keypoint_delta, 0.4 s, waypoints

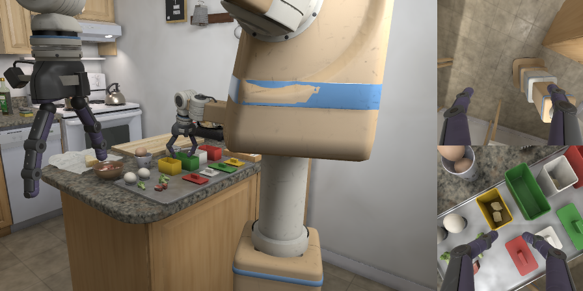R -141 374 1214, -12 95 27, 94 2 35, 42, tips 0 -29 146, 0 29 147. L -209 155 437, 0 100 0, 23 0 97, 126, tips 0 75 146, 0 -74 147. Base. Camera 1376, 0 27 96, 100 -1 0

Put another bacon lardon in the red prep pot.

R439516385516509477530507460t500500500i500500500 L500500499499500500499501500 B500500500
